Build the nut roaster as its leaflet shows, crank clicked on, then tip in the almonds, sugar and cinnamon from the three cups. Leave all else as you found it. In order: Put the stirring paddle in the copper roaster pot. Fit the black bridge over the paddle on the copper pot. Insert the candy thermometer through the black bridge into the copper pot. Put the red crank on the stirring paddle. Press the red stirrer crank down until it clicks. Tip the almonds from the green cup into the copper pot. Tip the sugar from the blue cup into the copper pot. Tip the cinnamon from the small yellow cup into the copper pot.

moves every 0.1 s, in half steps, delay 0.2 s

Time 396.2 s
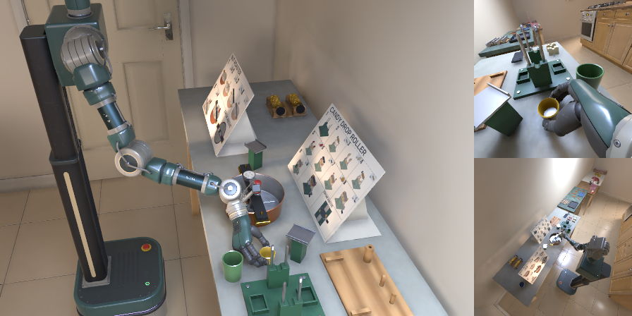C535 R521753486567570476467500406038t515518625i524572625m506570625r490543556l478542551e417703543

Ri500501500m500501500
Rt500499500i500502500m500502500
Rt500499500i500503500m500503500
Rt500498500i500503500m500503500
Rt500493500i500508500m500510500r500498504l500499503
Rt500491500i500511500m500513500r500499504
Rr500498507l501498506
Rt500497500l500499503
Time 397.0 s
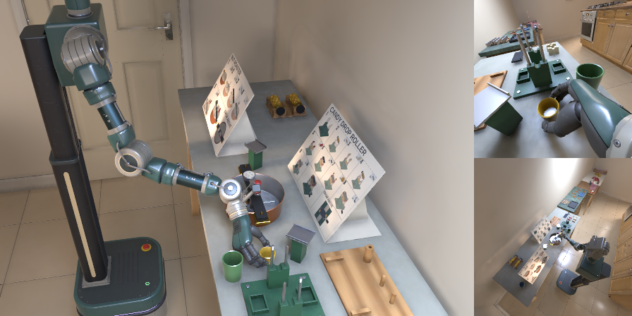C535 R521753486567570477467500406051t515513625i524579626m506578625r490542558l478541552e417703543

Rr500500504l500500503
Rr500500502l500500502
Rr500500502
hold
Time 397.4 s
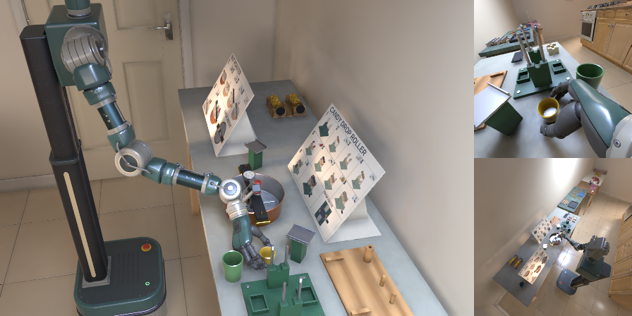C535 R521753486567570476467500406063t515508625i524586626m506586625r490541564l478540557e417703543

Rr500500502l501500501
Rl501500501
hold
R497492502r500499500
R497464502l500499501
R497434502
R494416502e486502486
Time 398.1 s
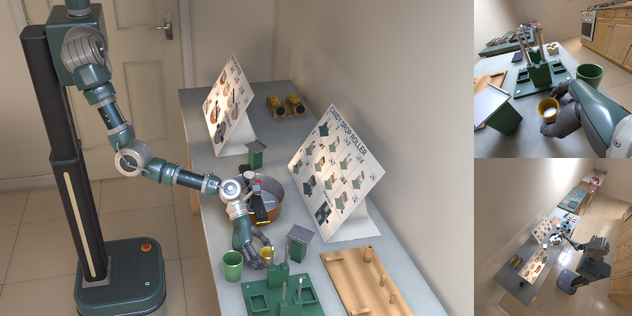C535 R520752486567570476467500406063t515508625i524586626m506586625r490540566l479540559e417703543

R488414504
R481416508
R473422511
R472432512
